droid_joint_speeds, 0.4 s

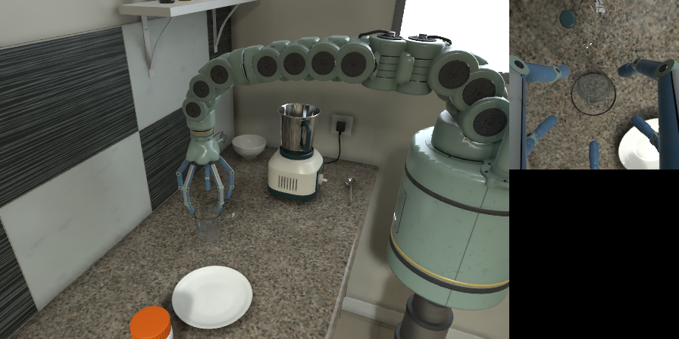R joints -12 29 3 4 0 25 -110, 656 86 140, 0 0 -100, -43 90 0, 112, tips 0 -62 191, 59 -19 192, 36 50 191, -36 50 191, -59 -19 192. Torso joints 380. Camera 171 865 738, 34 -81 -48, -92 -39 0

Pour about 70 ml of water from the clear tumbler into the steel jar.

[0.00, 0.02, 0.00, -0.01, 0.01, -0.01, 0.00, 0.44, 0.000, 0.015, 0.003, -0.011, 0.002, 0.000, -0.008, -0.010, 0.002, 0.008, -0.011, 0.002, 0.011, 0.002, 0.000, 0.000]
